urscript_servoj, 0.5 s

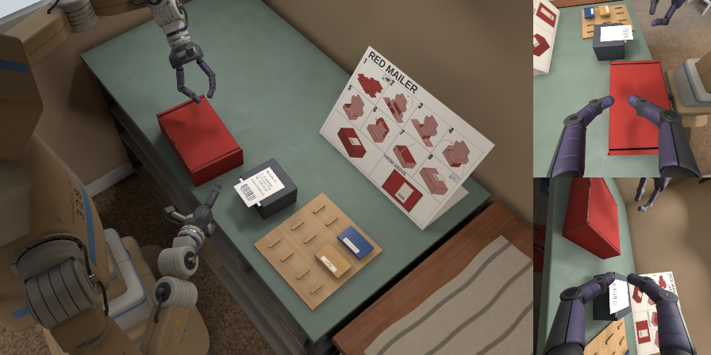R joints 4 35 -38 128 -9 -30 52, 398 -72 893, 70 66 -26, 43 -9 90, 16, tips 0 -18 145, 0 15 145. L joints 88 35 -80 57 -76 33 118, 499 197 931, 0 -70 -72, -100 -1 0, 19, tips 0 17 146, 0 -19 146. Torso joints 452. Base. Camera 186 -701 1985, 27 46 -84, 87 -50 0
servoj([0.0662, 0.6028, -0.6567, 2.2370, -0.1576, -0.5161, 0.9134]) # right
rq_move(222) # right
set_thumb([0.000, -0.018, 0.145]) # right
set_index([0.000, 0.015, 0.145]) # right
servoj([1.5411, 0.6096, -1.3929, 1.0009, -1.3284, 0.5836, 2.0518]) # left
rq_move(216) # left
set_thumb([0.000, 0.017, 0.146]) # left
set_index([0.000, -0.019, 0.146]) # left
set_torso([0.452])
set_base([0.000, 0.000, 0.0000])

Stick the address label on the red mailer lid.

servoj([-0.0444, 0.6178, -0.6313, 2.2294, -0.0059, -0.4094, 0.5877]) # right
rq_move(207) # right
set_thumb([0.000, -0.021, 0.146]) # right
set_index([0.000, 0.019, 0.147]) # right
servoj([1.5422, 0.6099, -1.3913, 1.0031, -1.3289, 0.5797, 2.0557]) # left
rq_move(247) # left
set_thumb([0.000, 0.007, 0.146]) # left
set_index([0.000, -0.012, 0.146]) # left
